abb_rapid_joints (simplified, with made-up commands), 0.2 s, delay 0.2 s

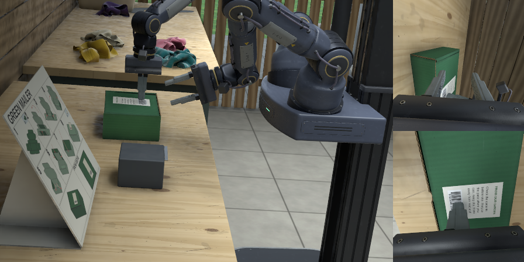R joints -11 62 15 70 -37 61 -49, 564 -20 99, 0 0 -100, 100 0 0, 0. L joints 11 58 27 136 17 -88 49, 482 110 148, 94 0 -35, 35 0 94, 50. Torso joints 533. Base. Camera 645 1949 637, -13 -94 -31, -99 10 9
T_ROB_R: MoveAbsJ [-11.4,62.4,14.7,69.9,-37.4,61.4,-48.8], v10, fine, tool0;
T_ROB_R: g_MoveTo 0.0;
T_ROB_L: MoveAbsJ [10.9,58.2,26.9,136.5,17.0,-87.7,49.3], v10, fine, tool0;
T_ROB_L: g_MoveTo 50.2;
Set_torso [533.3];
Set_base [0.0,0.0,0.0];

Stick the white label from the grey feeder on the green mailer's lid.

T_ROB_R: MoveAbsJ [-11.1,63.5,14.3,70.5,-37.8,59.8,-48.3], v30, fine, tool0;
T_ROB_L: MoveAbsJ [14.3,53.3,26.7,138.2,16.2,-82.6,49.3], v100, fine, tool0;
Set_base [0.0,-0.1,0.0];
